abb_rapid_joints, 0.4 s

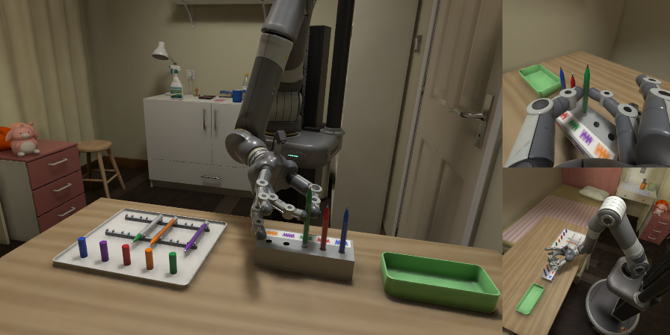R joints -31 33 -25 140 106 93 -102, 553 255 121, 58 78 -25, 80 -60 1, 6, tips 0 -17 175, 30 95 176, 0 13 177, -30 95 176. Torso joints 628. Camera 1128 422 406, -85 -42 -32, -45 89 2
MoveAbsJ [-31.2,32.5,-25.3,140.0,105.5,93.2,-101.7], vmax, fine, tool0;
g_MoveTo 6.1;
Set_thumb [0.0,-16.6,175.3];
Set_index [30.3,95.1,176.0];
Set_middle [0.0,12.8,177.3];
Set_ring [-30.3,94.6,176.1];
Set_torso [627.9];

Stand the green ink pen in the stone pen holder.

MoveAbsJ [-30.3,35.5,-24.3,139.5,105.5,95.7,-104.2], vmax, fine, tool0;
g_MoveTo 0.0;
Set_thumb [0.0,-6.1,170.8];
Set_index [30.3,94.9,176.0];
Set_middle [0.0,-2.8,170.7];
Set_ring [-30.3,94.2,176.3];
